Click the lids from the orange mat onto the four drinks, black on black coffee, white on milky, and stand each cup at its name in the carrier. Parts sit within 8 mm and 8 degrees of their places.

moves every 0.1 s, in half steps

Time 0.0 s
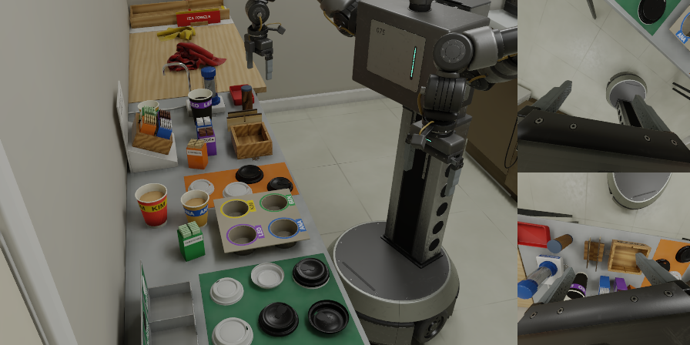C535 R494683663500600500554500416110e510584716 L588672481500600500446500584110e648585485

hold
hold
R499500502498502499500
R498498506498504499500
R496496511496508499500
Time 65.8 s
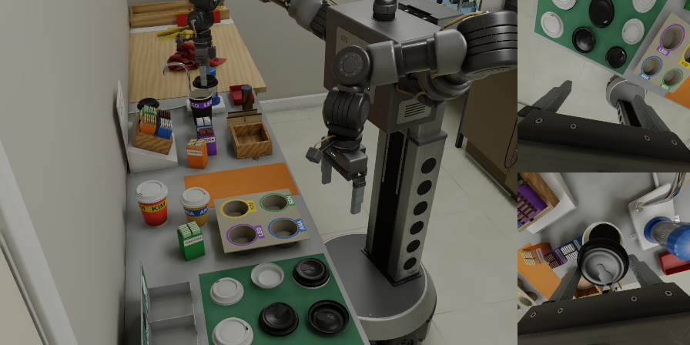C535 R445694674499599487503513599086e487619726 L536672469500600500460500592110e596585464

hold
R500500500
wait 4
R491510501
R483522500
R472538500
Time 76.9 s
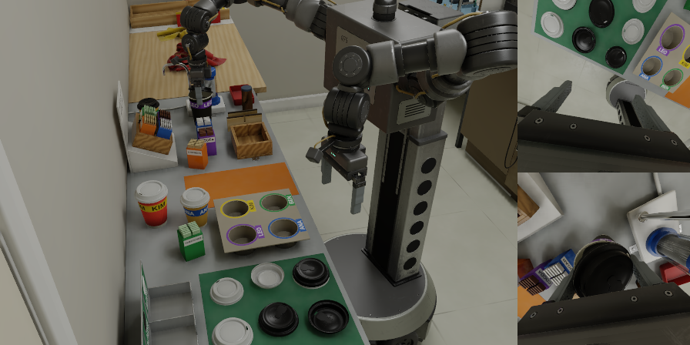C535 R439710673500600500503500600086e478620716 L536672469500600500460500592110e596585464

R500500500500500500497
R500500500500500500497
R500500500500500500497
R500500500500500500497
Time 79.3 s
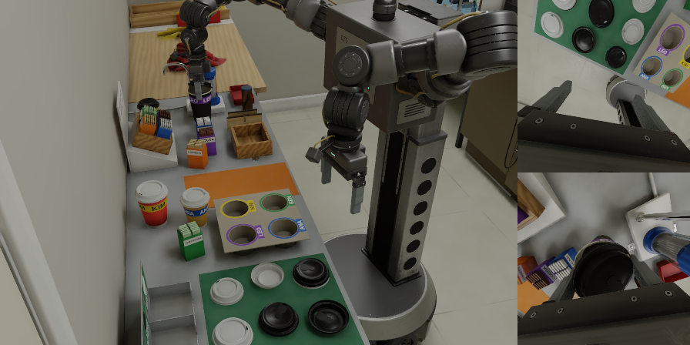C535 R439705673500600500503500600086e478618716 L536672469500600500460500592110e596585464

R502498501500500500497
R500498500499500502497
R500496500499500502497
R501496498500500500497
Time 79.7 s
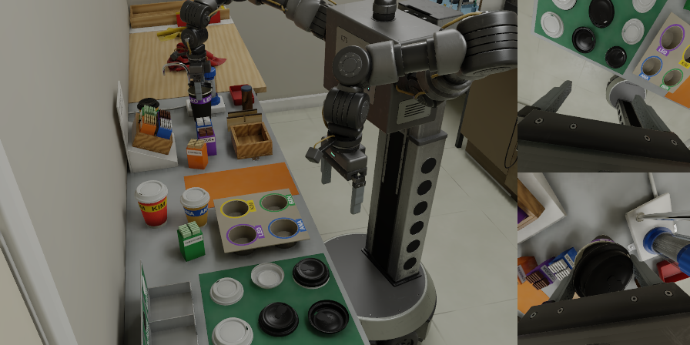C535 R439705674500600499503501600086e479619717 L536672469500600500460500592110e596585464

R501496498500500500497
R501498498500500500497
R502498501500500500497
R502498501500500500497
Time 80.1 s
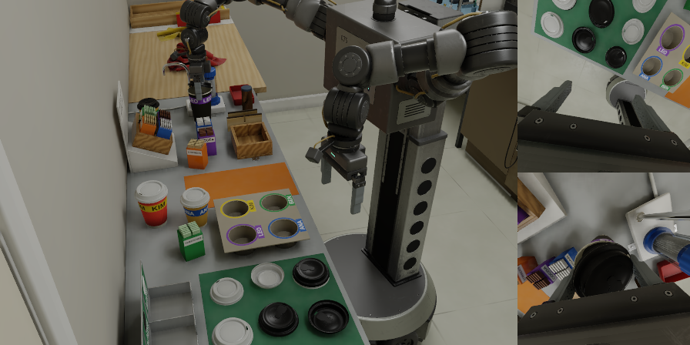C535 R439705673500600500503500600086e479619716 L536672469500600500460500592110e596585464

R502496501500500500497
R500496500500500500497
R500496500500500500497
R500498500500500500497
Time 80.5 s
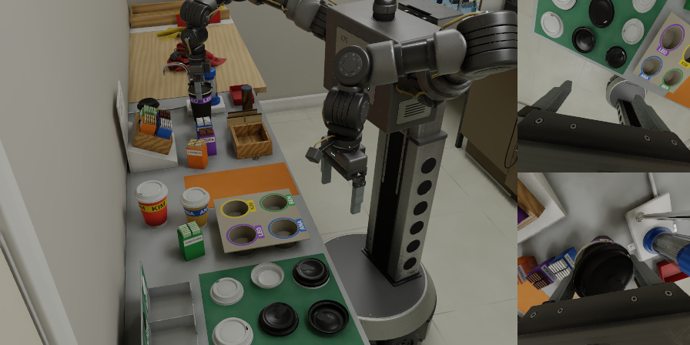C535 R439705674500600500503500600086e479619716 L536672469500600500460500592110e596585464

R501498498500500500497
R501498498500500500497
R500498500500500500497
R502506501502500501497
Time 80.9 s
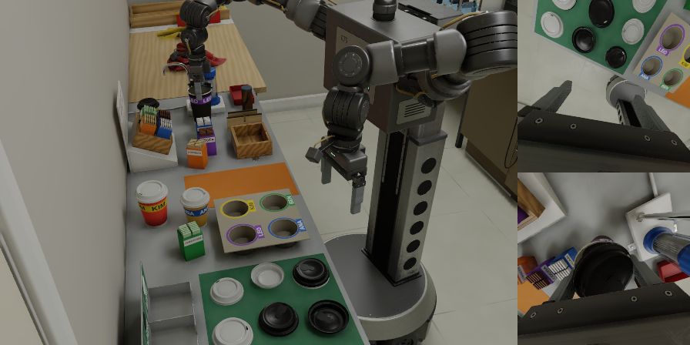C535 R439705673500600500503500600086e478619716 L536672469500600500460500592110e596585464

R502514501502500501497
R503518499500500500497
R500516500500500500497
R500510500500500500497
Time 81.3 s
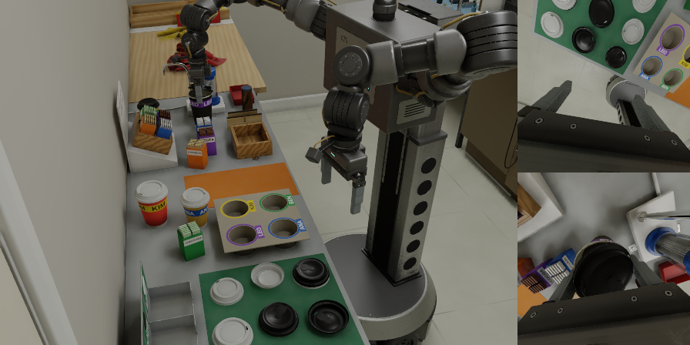C535 R439709673500600500503500600086e478620716 L536672469500600500460500592110e596585464

R500506500500500500507
hold
hold
hold
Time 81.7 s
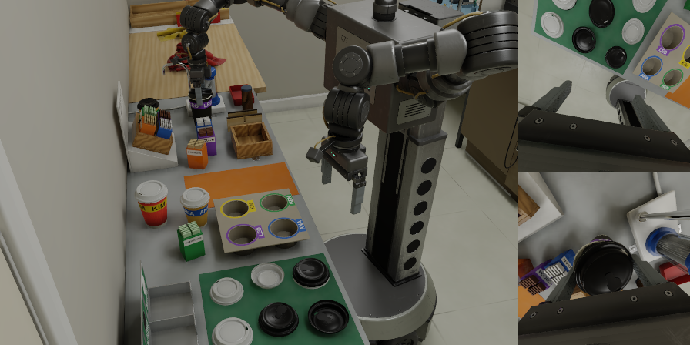C535 R439710673500600500503500600093e478621716 L537672469500600500460500592110e596585464

R500500500500500500515
hold
hold
hold
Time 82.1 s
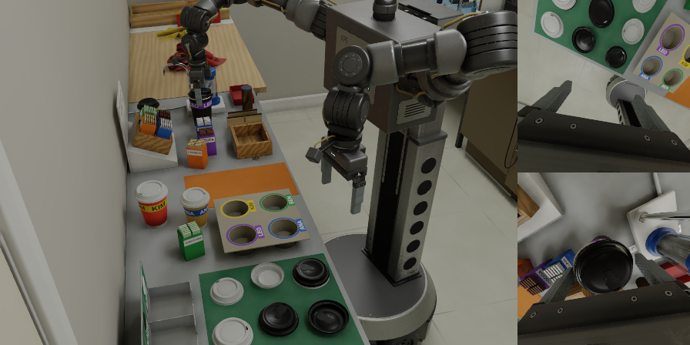C535 R439710673500600500503500600108e477621716 L536672469500600500460500592110e596585464

hold
hold
hold
hold
R500494500499498502500
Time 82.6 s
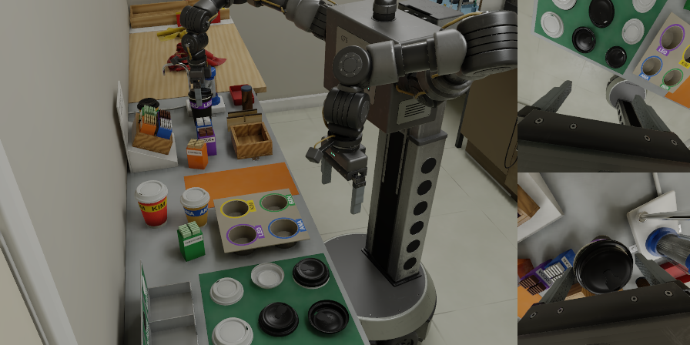C535 R439710673500600500503500600108e477621716 L536672469500600500460500592110e596585464

R500486500499494502500
R502482501497484503500
R501484503497472503500
R499488504495456507500e515492517
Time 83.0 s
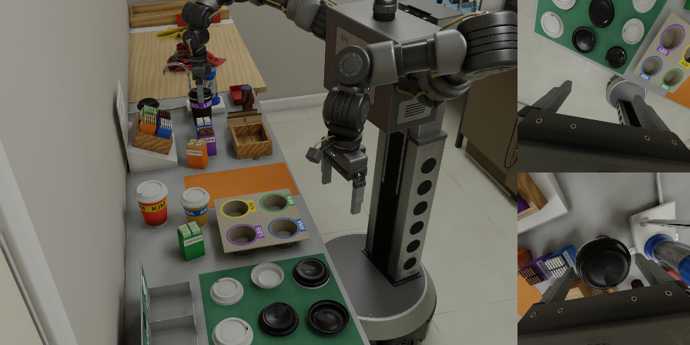C535 R439707674498600498489502599108e479620718 L536672469500600500460500592110e596585464

R497492501494440510500
R499496502492428514500
R501500503492420514500
R499500502492416514500
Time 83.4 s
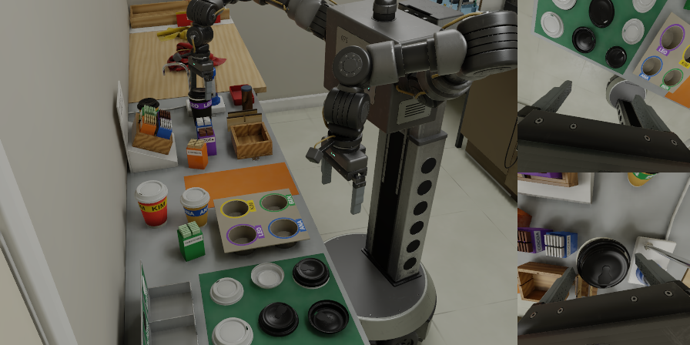C535 R439706674492599492447503585108e484621723 L536672469500600500460500592110e596585464

R499500502492416514500
R500498500492422514500
R502498501493430512496
R502498501494442510500
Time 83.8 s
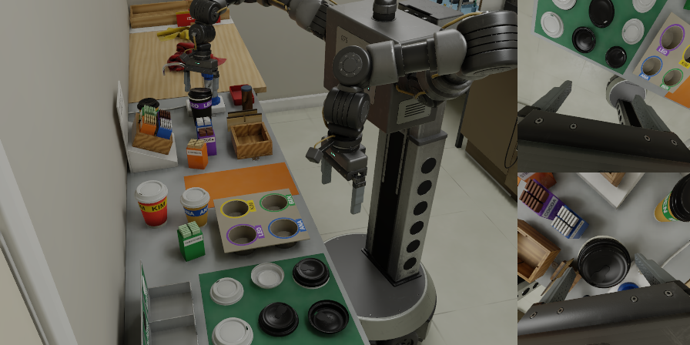C535 R439706674490598480408499540105e488624729 L536672469500600500460500592110e596585464

R500500500495456507500
R500500500497476503500
hold
hold
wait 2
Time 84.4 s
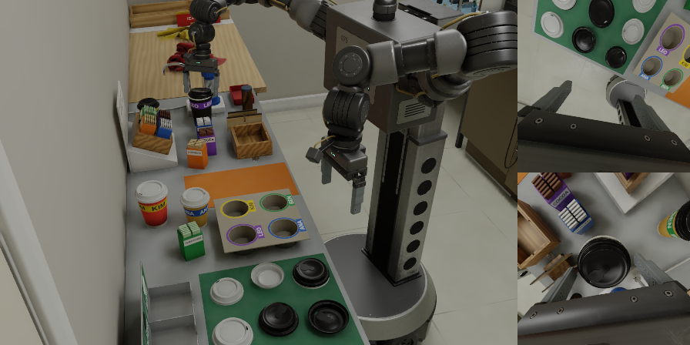C535 R439706674491597477403497526104e490625730 L536672469500600500460500592110e596585464

hold
R500508500498500499497
R499516497496500499496e499512502
R500518496e497518501
R499516497e496514499
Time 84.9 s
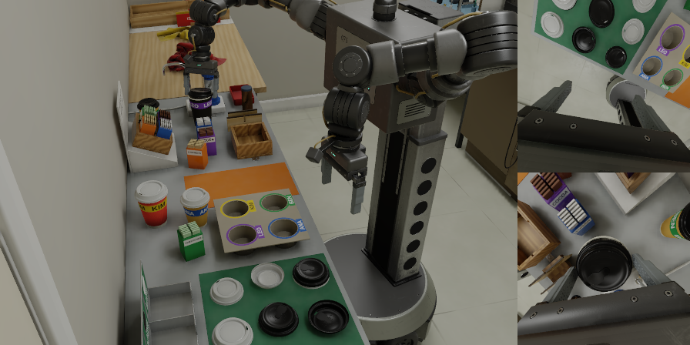C535 R439708674492597476403498526100e489627730 L536672469500600500460500592110e596585464

R499510497e498506499
R498502499500500500500e497504497
hold
R502500501500500500497
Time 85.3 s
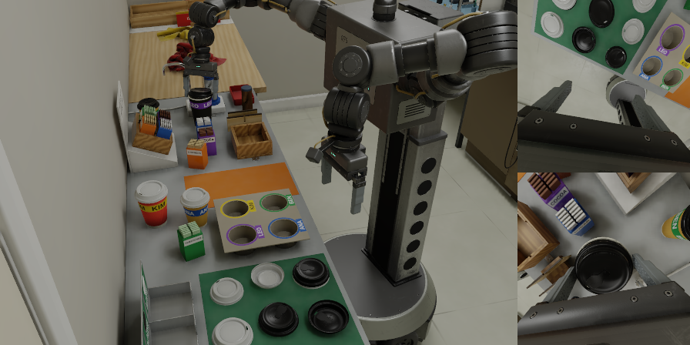C535 R439709673492597476403498526100e489629730 L536672469500600500460500592110e596585464

hold
R500500500500500500496
R500498500500500500497
hold
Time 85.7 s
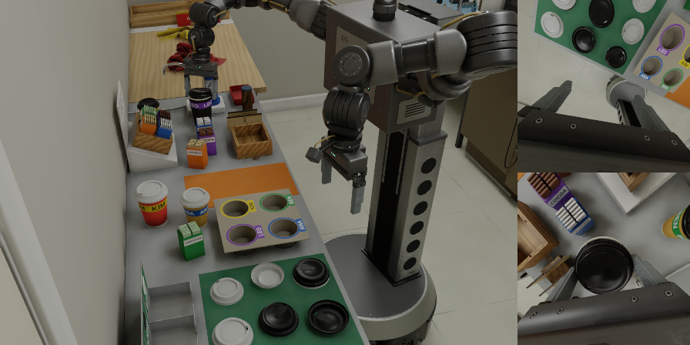C535 R439709674492597476403498526094e489629730 L536672469500600500460500592110e596585464

R500500500500500500497
R500500500
R500500500500500500497
hold
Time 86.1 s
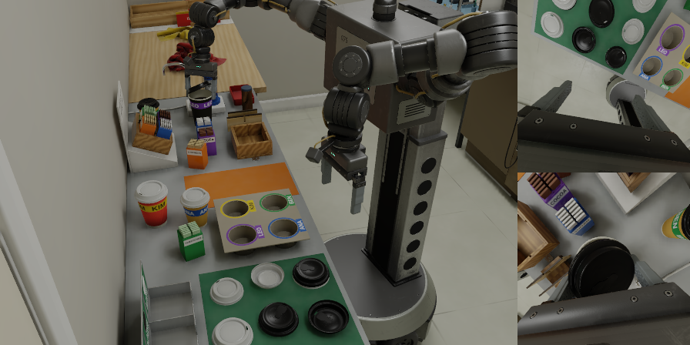C535 R439709674492597476403498526088e489629730 L536672469500600500460500592110e596585464

R501500498500500500497
hold
hold
hold
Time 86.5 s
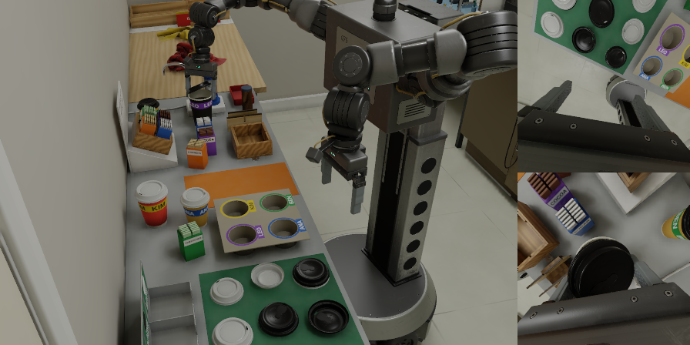C535 R439709673492597476403498526086e489629730 L536672469500600500460500592110e596585464

hold
hold
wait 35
R500498500
R499496502
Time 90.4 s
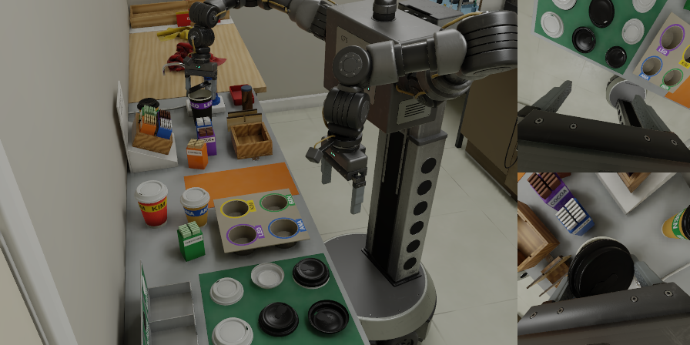C535 R439709673492597476403498526086e489629730 L536672469500600500460500592110e596585464

R501492503
R501486503
R503478503
R503470508508500497497
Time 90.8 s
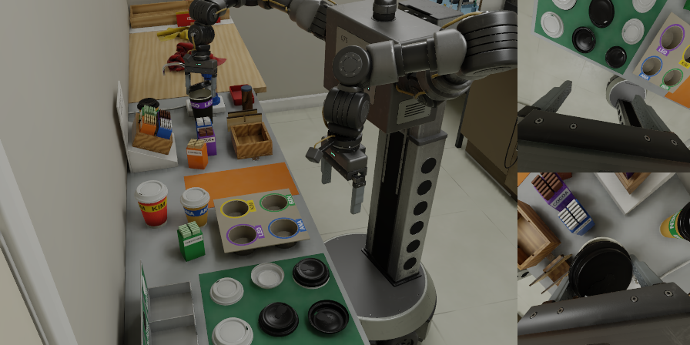C535 R439707674492597476403498526086e489628731 L536672469500600500460500592110e596585464

R504468512517500494508
R503468514525500491500
R503470514530500490500
R503474514527500491500e470458456
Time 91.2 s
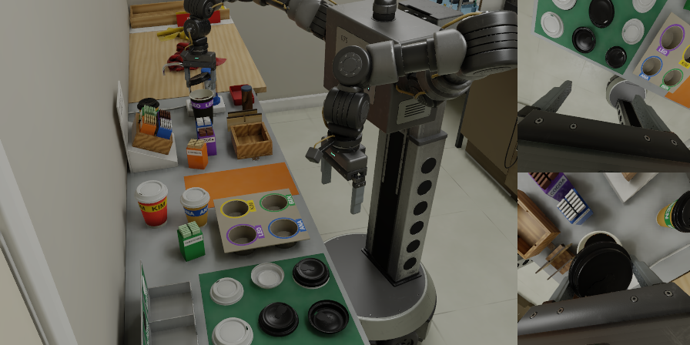C535 R440700677498600493403500526085e485622725 L536672469500600500460500592110e596585464

R504480512520500493500e478464463
R503488508512500496500
hold
hold
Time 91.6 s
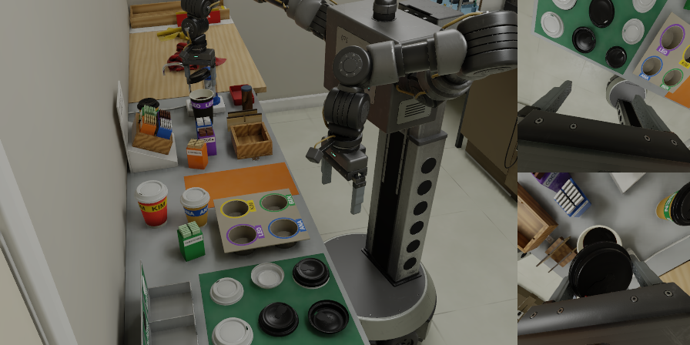C535 R440698678500600500403500526085e482617720 L536672469500600500460500592110e596585464

hold
R500500500
R502500494
R507502483500504500500
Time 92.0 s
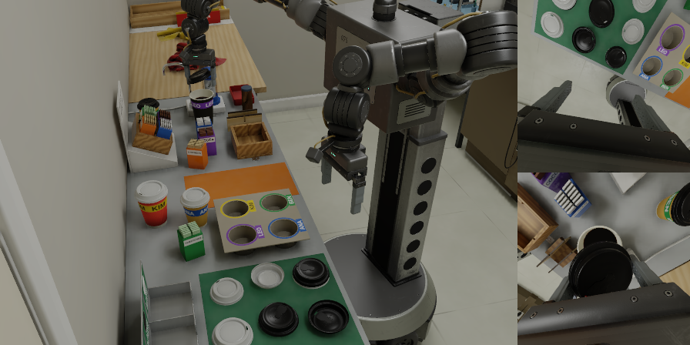C535 R441698677500600500403500526085e482617720 L536672469500600500460500592110e596585464

R513504466500512500500
R520504450500518500500
R528506429500524500500
R536508407500532500500
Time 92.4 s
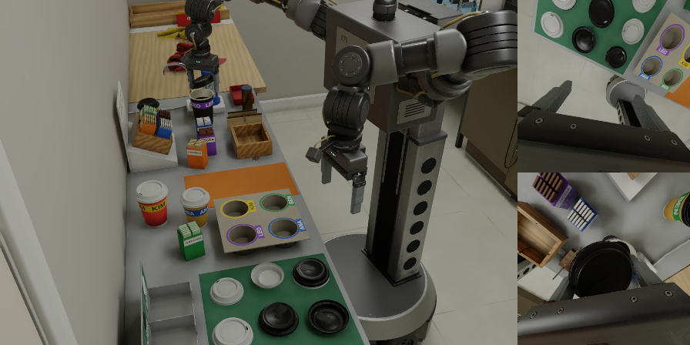C535 R445699666500600500408500539085e478617716 L536672469500600500460500592110e596585464

R541512394498538499500e465476435
R544514388498540499500e464468422
R544518388500540500500e461478414
R545524391500538500500e460494409
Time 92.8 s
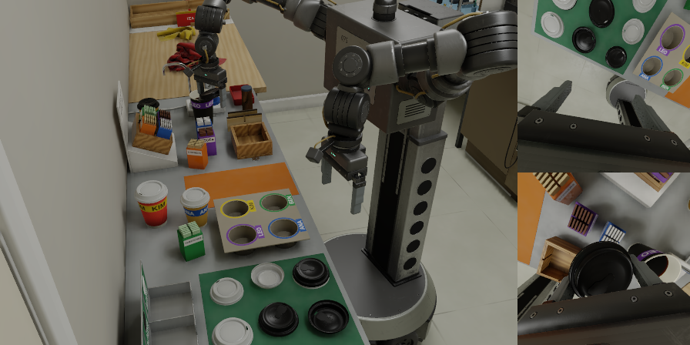C535 R453703644500600501422500563085e471612700 L537672469500600500460500592110e596585464

R544528393498538499500e462504406
R541530394498538499500e465508403
R542530392497538501500
R544532393500538500500
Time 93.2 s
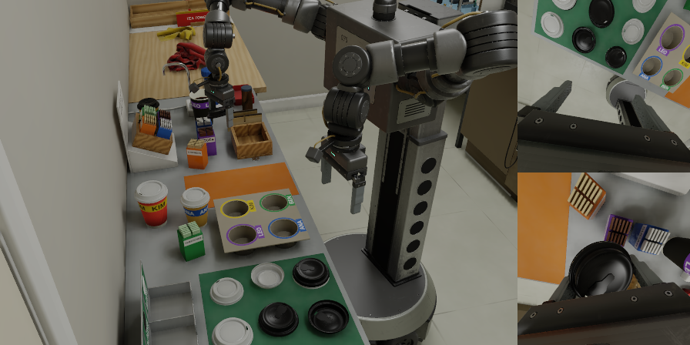C535 R462709622500600500441500581085e463613680 L536672469500600500460500592110e596585463

R541534394500538500500
R540542398500536500500
R539552401499536502500e491536391
R537560405497534501500e497546392
